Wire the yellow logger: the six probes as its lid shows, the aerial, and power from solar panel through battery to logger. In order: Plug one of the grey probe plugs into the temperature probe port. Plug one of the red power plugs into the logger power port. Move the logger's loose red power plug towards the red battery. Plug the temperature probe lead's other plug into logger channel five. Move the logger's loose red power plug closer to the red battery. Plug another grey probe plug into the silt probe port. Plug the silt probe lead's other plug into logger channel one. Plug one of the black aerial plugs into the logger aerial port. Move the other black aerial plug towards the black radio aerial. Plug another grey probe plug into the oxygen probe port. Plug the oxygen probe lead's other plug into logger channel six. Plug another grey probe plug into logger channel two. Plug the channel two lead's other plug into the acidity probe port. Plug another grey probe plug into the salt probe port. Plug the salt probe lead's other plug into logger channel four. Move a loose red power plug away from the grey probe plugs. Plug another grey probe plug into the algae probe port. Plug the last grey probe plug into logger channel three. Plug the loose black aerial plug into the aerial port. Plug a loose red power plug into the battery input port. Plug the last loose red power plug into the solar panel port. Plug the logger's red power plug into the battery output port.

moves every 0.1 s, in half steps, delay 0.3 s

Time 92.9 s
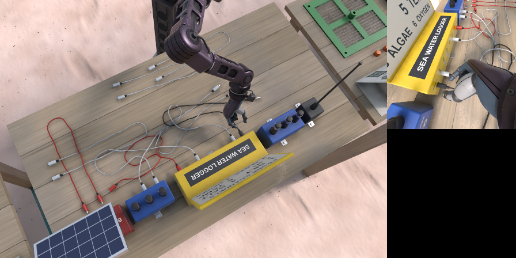C571 R560783352556573460418542462015t512520604i513559605m506537561r492535553l482533549e505701384

B498504500
B493515500
B486530499
B481540498
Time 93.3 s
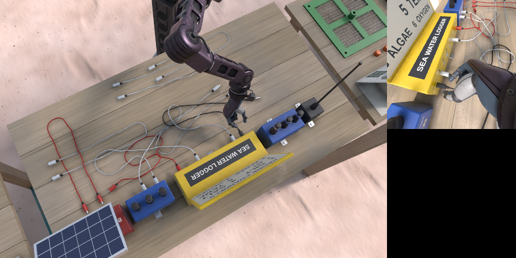C571 R560783352556573460418542462015t512520604i513559605m506537562r492534555l482533550e505701384

R501492512 B481542498
B484535499
B491520500
hold
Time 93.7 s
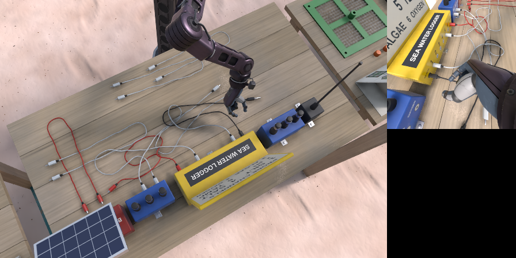C571 R561783366555573460417542462015t512520604i513559605m506537562r492534555l482533550e506701395

hold
hold
hold
hold
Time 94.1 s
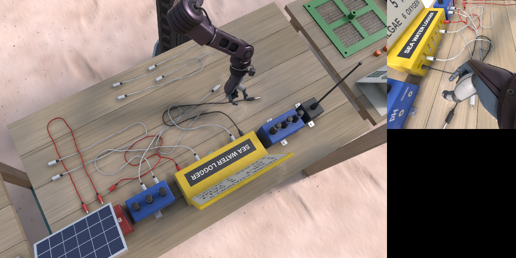C571 R562783375555573460417542462015t512520604i513559605m506537562r492534555l482533550e506701406

hold
hold
R500500500500498500500
R500496502504488502500
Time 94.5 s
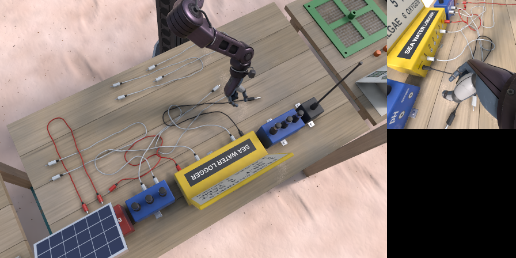C571 R562783374555573460417542462015t512520604i513559605m506537562r492534555l482533550e506701405

R503494506511476505500
R503490506519454512500
R503488508526434519500
R505484508527420525500
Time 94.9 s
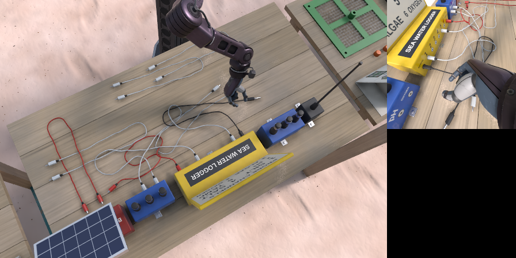C571 R562783374557574464419542459015t512520604i513559605m506537562r492534555l482533550e506701406

R509484509525414530500
R511490513511416531500
R510498517495420527500
R504508520476426517500
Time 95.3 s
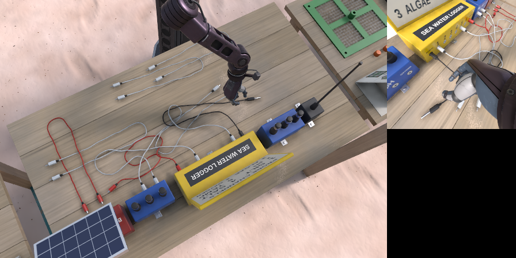C571 R563781376553585502437541434015t512520604i513559605m506537562r492534555l482533550e502696408

R502516524462432504500
R503522526457436492500
R505526526458440486500
R510532521466452485500
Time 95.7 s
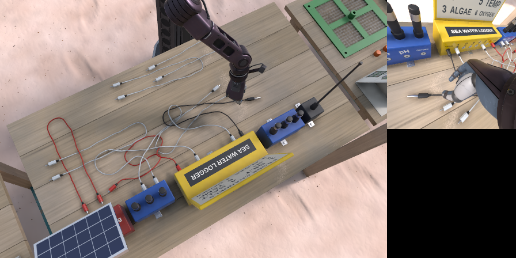C571 R563782380533593519474528408015t512520604i513559605m506537562r492534555l482533550e505692409

R516534517477466488500
R517530510487482493500
R513522505
R508514503
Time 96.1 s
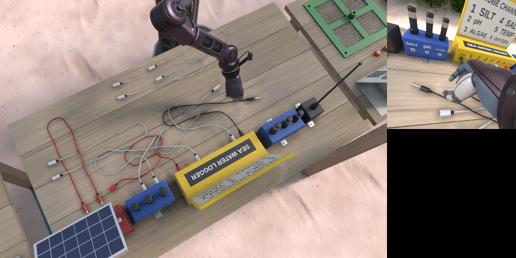C571 R564787384536593508511504401015t512520604i513559605m506537562r492534555l482533550e494702409

R502506502500500500500
hold
hold
R502498502
